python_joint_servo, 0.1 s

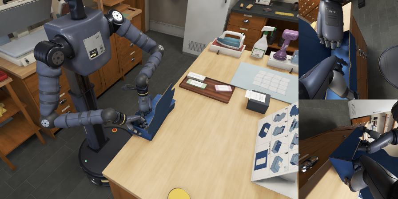R joints -2 26 -25 113 39 -52 -82, 461 -109 918, 68 -3 -73, -5 99 -9, 16, tips 14 36 122, 20 68 125, 4 65 124, -12 64 122, -27 65 109. L joints 48 27 -82 109 40 -78 26, 384 34 915, -16 33 -93, -58 73 36, 62, tips 18 7 123, 15 -96 126, 6 -44 74, -10 -40 66, -22 -39 59. Torso joints 847. Base. Camera 870 -669 1799, -39 62 -68, 85 52 -1
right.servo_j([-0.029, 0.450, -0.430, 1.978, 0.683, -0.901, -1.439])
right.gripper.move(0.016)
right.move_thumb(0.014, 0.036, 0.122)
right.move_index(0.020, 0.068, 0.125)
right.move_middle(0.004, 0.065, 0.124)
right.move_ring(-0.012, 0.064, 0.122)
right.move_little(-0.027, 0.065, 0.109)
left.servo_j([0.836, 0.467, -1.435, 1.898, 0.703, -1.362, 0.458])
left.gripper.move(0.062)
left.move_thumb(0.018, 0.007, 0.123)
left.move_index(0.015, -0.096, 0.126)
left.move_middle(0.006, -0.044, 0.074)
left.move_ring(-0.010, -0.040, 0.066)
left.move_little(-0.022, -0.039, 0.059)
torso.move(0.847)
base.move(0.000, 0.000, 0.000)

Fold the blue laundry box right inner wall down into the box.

right.servo_j([-0.021, 0.465, -0.425, 1.950, 0.720, -0.887, -1.460])
right.gripper.move(0.001)
right.move_thumb(0.018, 0.062, 0.109)
right.move_index(0.020, 0.047, 0.118)
right.move_middle(0.004, 0.058, 0.121)
right.move_ring(-0.013, 0.064, 0.122)
left.servo_j([0.838, 0.454, -1.442, 1.871, 0.720, -1.371, 0.445])
left.gripper.move(0.065)
left.move_thumb(0.016, 0.011, 0.124)
left.move_index(0.018, -0.096, 0.127)
left.move_middle(0.006, -0.044, 0.073)
left.move_little(-0.021, -0.039, 0.059)
torso.move(0.846)
